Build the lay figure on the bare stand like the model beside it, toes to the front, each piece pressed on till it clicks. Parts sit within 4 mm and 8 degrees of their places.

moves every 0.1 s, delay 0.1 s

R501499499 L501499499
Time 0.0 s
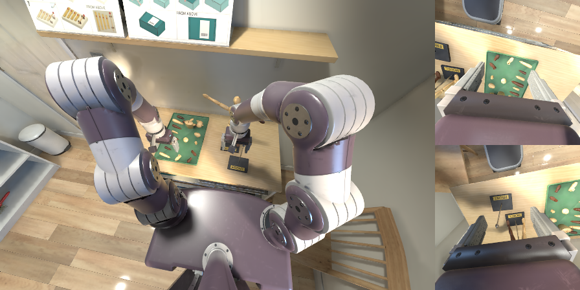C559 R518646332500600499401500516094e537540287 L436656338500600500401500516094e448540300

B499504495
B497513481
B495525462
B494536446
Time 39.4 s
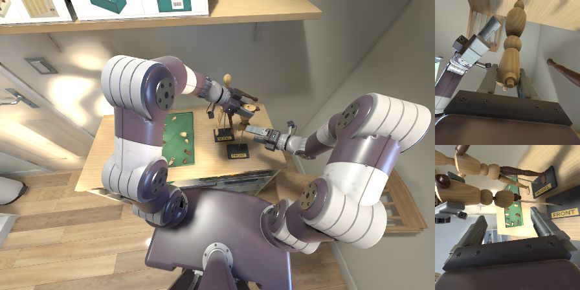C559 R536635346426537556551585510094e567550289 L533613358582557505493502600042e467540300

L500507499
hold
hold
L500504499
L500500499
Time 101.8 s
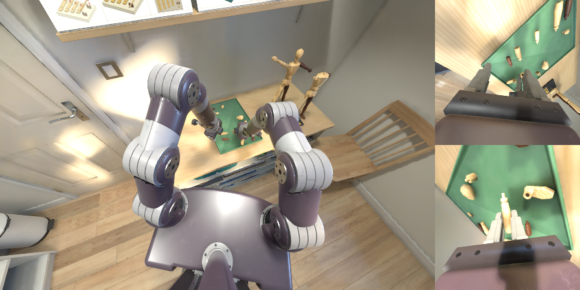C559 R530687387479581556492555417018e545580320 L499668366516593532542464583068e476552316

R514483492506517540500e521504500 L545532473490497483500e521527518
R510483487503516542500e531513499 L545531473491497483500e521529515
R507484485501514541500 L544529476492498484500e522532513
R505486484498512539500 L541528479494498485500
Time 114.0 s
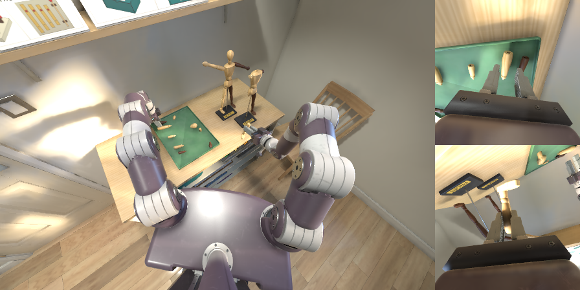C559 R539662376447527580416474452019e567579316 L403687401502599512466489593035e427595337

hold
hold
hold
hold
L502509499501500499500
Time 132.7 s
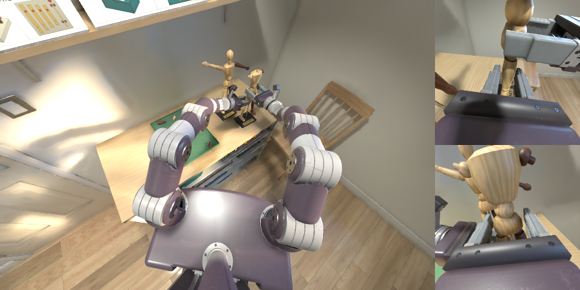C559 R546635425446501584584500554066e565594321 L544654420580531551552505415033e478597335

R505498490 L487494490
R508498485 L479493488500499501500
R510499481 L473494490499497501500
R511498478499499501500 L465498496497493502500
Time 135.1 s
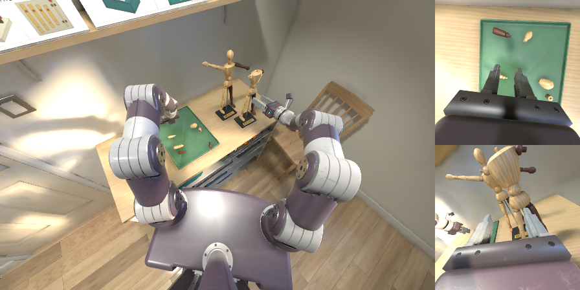C559 R552635404437505577575529559066e572584313 L425673394471590532587511548033e448570326

hold
hold
hold
hold
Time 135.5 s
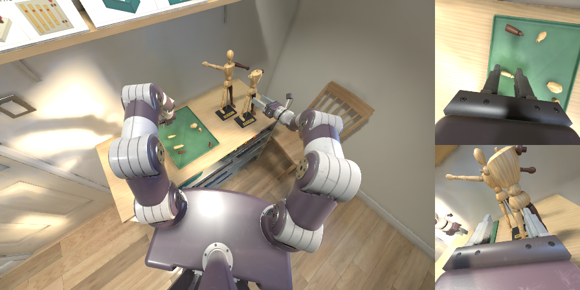C559 R552635404437505577575529559066e572584313 L420673389468591524582514556033e447570326

hold
hold
R501499499
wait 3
B501499495
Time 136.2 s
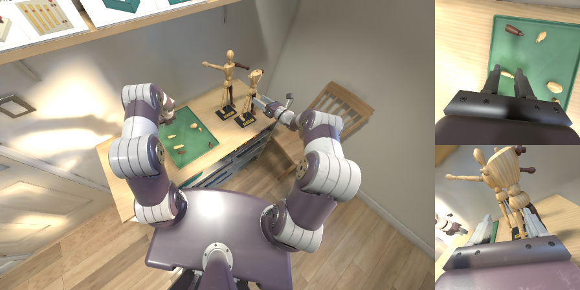C559 R552635404437505577575529559066e572584313 L420673390467591524582515556033e447570326

B506497482
B511494464
B516491448
B518490439
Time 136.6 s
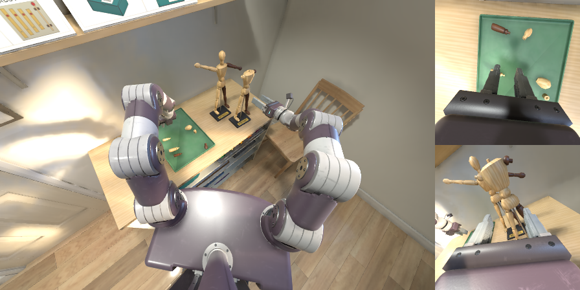C559 R552635405437505578575529559066e571584315 L421673390468592524582514556033e446570325

B519490438
L501498498 B517491446
B513493459
B507496476
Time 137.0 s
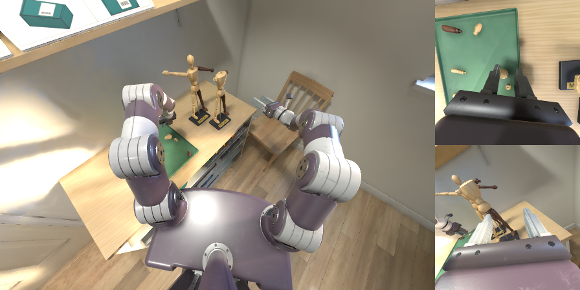C559 R552636404437505577575529559066e571584312 L420673389467591524582515556033e447570325

hold
hold
hold
hold
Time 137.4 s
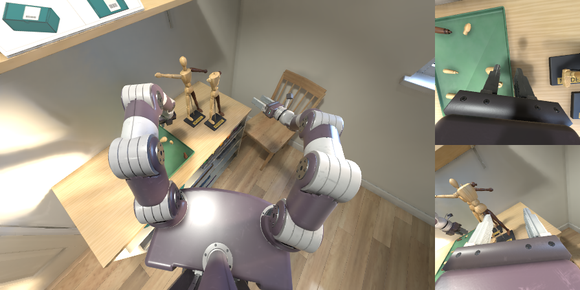C559 R552635404437505577575529559066e572584313 L420673389467591524582515556033e447570326

hold
hold
hold
hold
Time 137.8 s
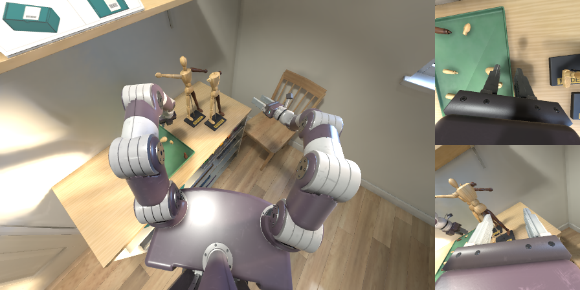C559 R552635404437505577575529559066e572584313 L420673390467591524582515556033e447570326

L488501496500492498497
L475504493500483496500
L462507489500474494500
L452509486500467492500
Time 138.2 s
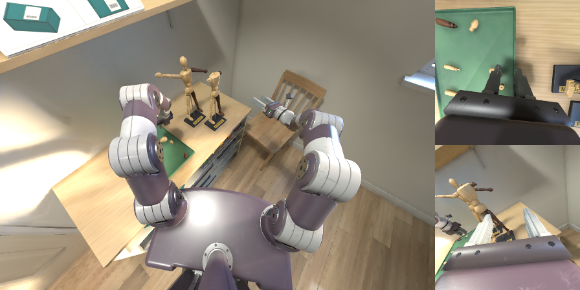C559 R552635404437505577575529559066e572584313 L414674388467593519572512568030e444571327

L445510483501462490500
L443509482502460488500
L442509481504459487500
L443508481505459487500
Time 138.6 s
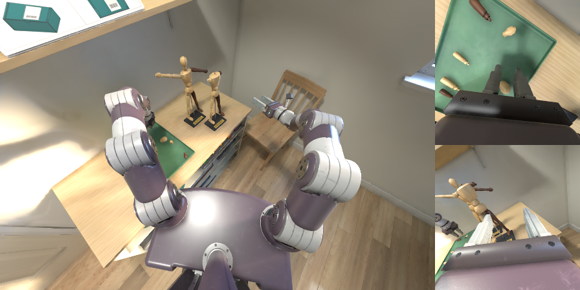C559 R552635404437505577575529559066e572584313 L394678382475597505534504594030e430578329

L444507481507460487500
L445506481508462487500
L451505483509467489500
L458504485509472490500
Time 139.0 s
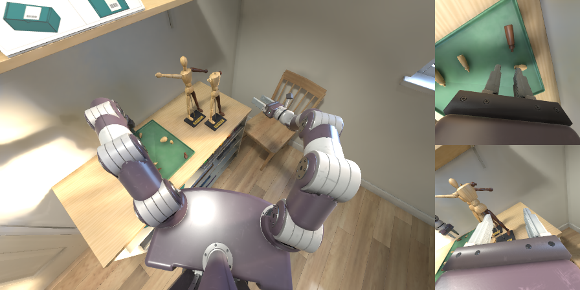C559 R552635404437505577575529559066e572584313 L368682373494600505470493595030e412587325

L468505489508478493500
L476507491507484495500
L488511495504492498500
L496514498
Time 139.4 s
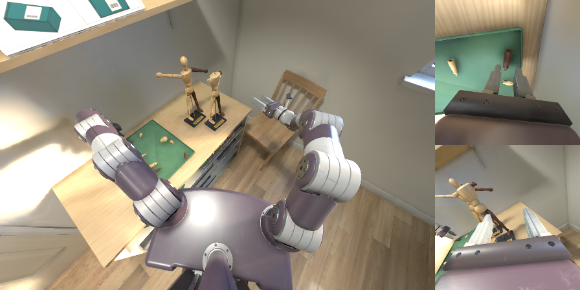C559 R552635404437505577575529559066e573584313 L356685370501599514444489582030e401595320

L500510500
hold
L501499499500500500500
hold
hold
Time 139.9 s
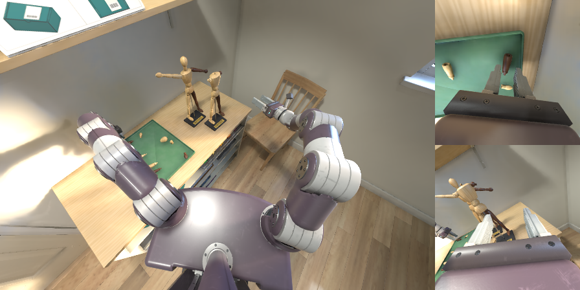C559 R552635404437505577575529559066e572584313 L355689369501599515442488581030e400599319

hold
hold
L502498499
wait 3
L503507500500500501500
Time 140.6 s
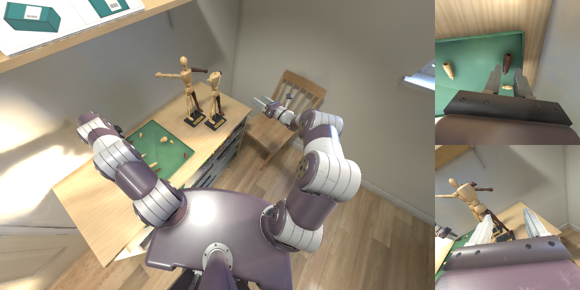C559 R552635404437505577575529559066e572584313 L355689369501599515442488581030e400599319

L504516501
L504521502499500501500
L502519502
L501514501
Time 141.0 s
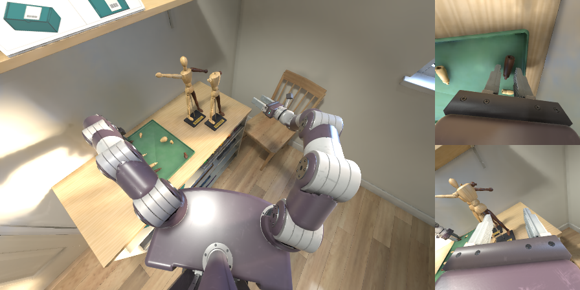C559 R552635404437505577575529559066e572584313 L356695370500599514442489581030e400603320

L501508500
L501502500
hold
hold
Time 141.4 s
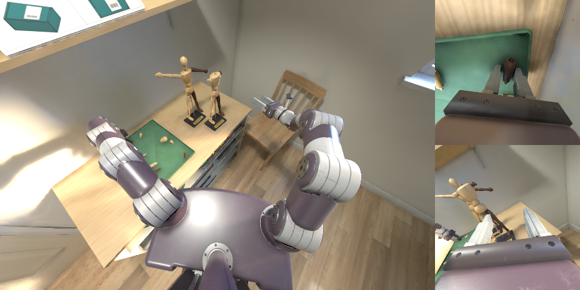C559 R552635404437505577575529559066e572584313 L356699371500599514442489581030e400607321

hold
R501499499500500500460 L500499499501500500470
hold
L501499498500500500500
hold
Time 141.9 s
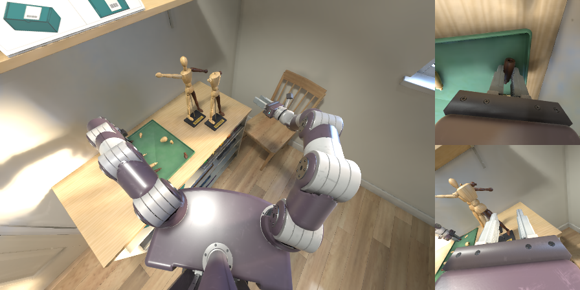C559 R552635404437505577575529559039e572584313 L356699371500599515442488581019e400607321

R498503498496502502500 L501494499
R492509497488504505500 L501486499
R486516494478508509500 L502478499
R481523491470513512500 L503474499500501501500
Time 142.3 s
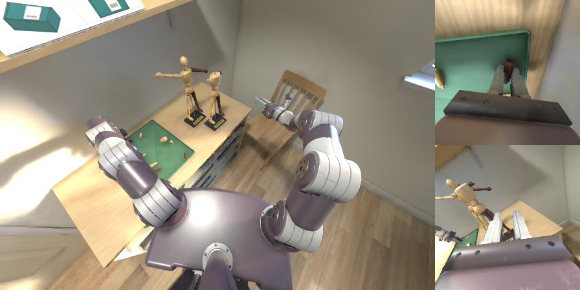C559 R551637404439509579576536555026e571582313 L356697371500599514442488581019e400605321

R479526486465517513500 L506474501500502502500
R479527480463520514500 L511475504500504504500
R481524476466521512500 L515478505500504505500
R485519475471519510500 L515481506500504505500
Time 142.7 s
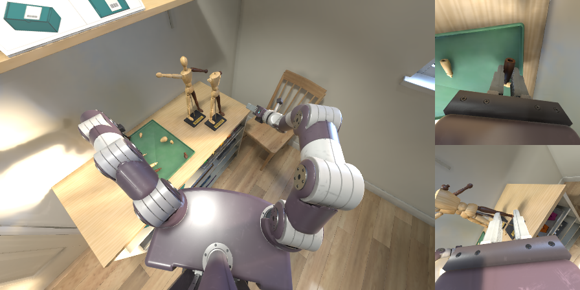C559 R542648399453537580573567512026e562573310 L358687372497599515445486583019e403595321

R489514478477516507500 L513485504500504505500
R492510482483512505500 L511489503500504504500
R495506488490508502500 L507492501
R499501494496503501500
